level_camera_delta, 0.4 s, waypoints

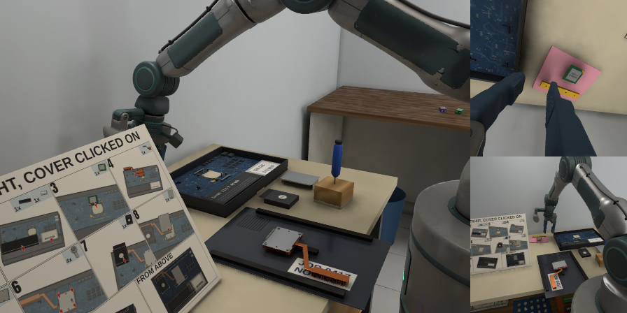R -229 409 908, -24 97 -5, -50 -17 -85, 42. Base. Camera 471, 0 35 94, 100 1 0

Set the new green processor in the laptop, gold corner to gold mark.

R499506465500519505500 B500500500
